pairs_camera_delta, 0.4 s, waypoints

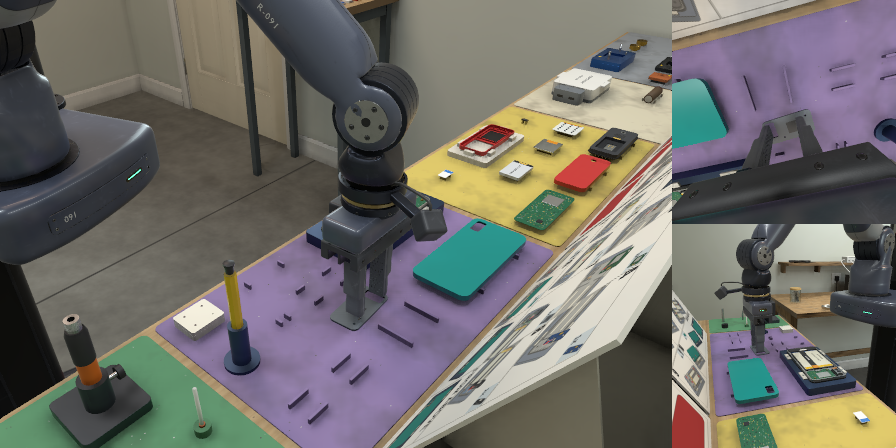R 35 80 656, -1 85 53, -61 42 -68, 35. Base. Camera 449, -1 -83 -55

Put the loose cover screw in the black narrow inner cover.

position x=-20 y=+16 z=-21 rotation rx=+1.3 ry=+2.1 rz=+0.5 grip=-6 | base forward=+0 left=+0 turn_left=+0.0
